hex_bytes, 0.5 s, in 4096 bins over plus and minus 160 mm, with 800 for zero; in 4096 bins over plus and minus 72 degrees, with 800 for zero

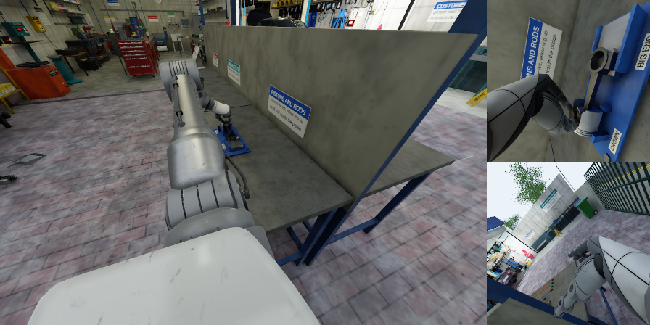R 489 37 118, 1 22 98, 99 11 -3, 104, tips 9 -10 133, 25 112 135, 7 113 135, -11 113 131. L -107 445 904, 6 82 57, -100 3 6, 11, tips 15 -29 134, 17 -66 136, 7 -48 71, -11 -46 63. Base. Head 71 40. Camera 535, 0 65 76, 100 0 0

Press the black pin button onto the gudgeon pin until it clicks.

8008008008008008000008008008008008008008008008008008008007E07FF7D5800800800D9C7F287280B7F278E8158017FF813800800810800800800800800
